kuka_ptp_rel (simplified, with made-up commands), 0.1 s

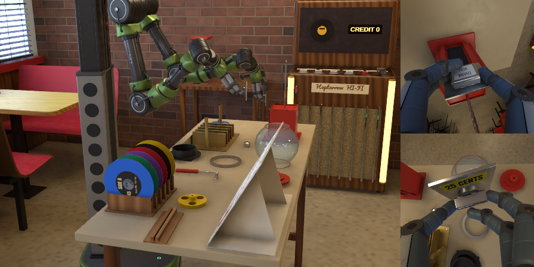R joints 28 4 132 60 -105 89, 521 -302 312, 63 3 -78, -10 -99 -12, 26, tips 0 -24 144, 12 34 147, -12 6 140. L joints -25 26 85 -55 -92 -101, 659 93 203, 29 15 -95, 43 86 27, 31, tips 0 25 145, 12 -15 144, -12 -31 147. Torso joints 688. Base. Camera 420 -2177 690, -3 96 -28, 100 2 -2

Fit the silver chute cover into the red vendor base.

R: GRIP(11.5)
L: PTP_REL {A1 0.02, A2 0.24, A3 -0.59, A4 -0.17, A5 0.15, A6 -0.05}
L: GRIP(15.9)
